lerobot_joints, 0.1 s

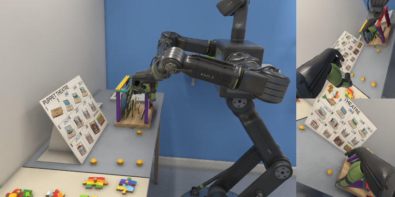R joints 100 -3 -103 91 62 -80 100, 472 119 978, 0 0 -100, 100 -1 0, 93, tips 15 -8 124, 23 99 126, 6 100 125, -10 41 66, -21 39 60. L joints 74 96 -62 103 125 -58 -39, 423 408 1101, 21 -17 -96, -73 63 -27, 26, tips 16 -18 107, 16 -76 108, 6 -43 74, -10 -40 66, -21 -39 59. Torso joints 430. Base. Camera 317 1334 1413, 9 -94 -32, -99 -10 2
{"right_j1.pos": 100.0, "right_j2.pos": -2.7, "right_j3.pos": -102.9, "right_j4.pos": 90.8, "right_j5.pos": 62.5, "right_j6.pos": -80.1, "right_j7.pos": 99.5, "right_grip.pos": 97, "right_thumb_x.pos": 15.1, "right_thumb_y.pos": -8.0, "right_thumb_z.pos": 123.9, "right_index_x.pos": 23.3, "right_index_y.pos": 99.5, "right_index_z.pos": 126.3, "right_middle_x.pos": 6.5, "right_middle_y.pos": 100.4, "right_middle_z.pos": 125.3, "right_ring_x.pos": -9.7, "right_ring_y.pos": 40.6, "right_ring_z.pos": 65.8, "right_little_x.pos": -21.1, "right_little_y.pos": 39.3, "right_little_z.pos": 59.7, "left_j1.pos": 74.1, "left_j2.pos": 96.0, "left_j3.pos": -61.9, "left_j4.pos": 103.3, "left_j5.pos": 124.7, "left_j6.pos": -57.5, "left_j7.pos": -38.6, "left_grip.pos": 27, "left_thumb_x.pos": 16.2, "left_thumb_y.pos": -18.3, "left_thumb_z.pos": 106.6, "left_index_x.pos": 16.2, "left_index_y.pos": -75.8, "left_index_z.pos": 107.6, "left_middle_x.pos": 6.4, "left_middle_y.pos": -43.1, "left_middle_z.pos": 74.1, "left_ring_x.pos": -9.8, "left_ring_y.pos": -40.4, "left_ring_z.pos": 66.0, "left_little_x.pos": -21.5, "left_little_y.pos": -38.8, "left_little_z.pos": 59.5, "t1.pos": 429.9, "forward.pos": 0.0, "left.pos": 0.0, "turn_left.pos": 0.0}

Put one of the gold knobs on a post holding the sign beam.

{"right_j1.pos": 97.3, "right_j2.pos": -2.3, "right_j3.pos": -101.4, "right_j4.pos": 90.9, "right_j5.pos": 59.8, "right_j6.pos": -81.7, "right_j7.pos": 98.9, "right_grip.pos": 73, "right_thumb_x.pos": 15.1, "right_thumb_y.pos": 6.0, "right_thumb_z.pos": 123.9, "right_index_x.pos": 23.3, "right_index_y.pos": 92.0, "right_index_z.pos": 125.5, "right_middle_x.pos": 6.5, "right_middle_y.pos": 88.4, "right_middle_z.pos": 125.3, "right_ring_x.pos": -9.8, "right_ring_y.pos": 40.6, "right_ring_z.pos": 65.9, "right_little_x.pos": -20.8, "right_little_y.pos": 39.3, "right_little_z.pos": 59.7, "left_j1.pos": 74.1, "left_j2.pos": 96.0, "left_j3.pos": -61.9, "left_j4.pos": 103.3, "left_j5.pos": 124.7, "left_j6.pos": -57.5, "left_j7.pos": -38.6, "left_grip.pos": 28, "left_thumb_x.pos": 15.9, "left_thumb_y.pos": -18.4, "left_thumb_z.pos": 106.5, "left_index_x.pos": 16.0, "left_index_y.pos": -75.7, "left_index_z.pos": 107.5, "left_middle_x.pos": 6.4, "left_middle_y.pos": -43.6, "left_middle_z.pos": 73.6, "left_ring_x.pos": -9.8, "left_ring_y.pos": -40.3, "left_ring_z.pos": 65.2, "left_little_x.pos": -21.3, "left_little_y.pos": -38.8, "left_little_z.pos": 59.6, "t1.pos": 430.0, "forward.pos": 0.1, "left.pos": -0.3, "turn_left.pos": 0.0}
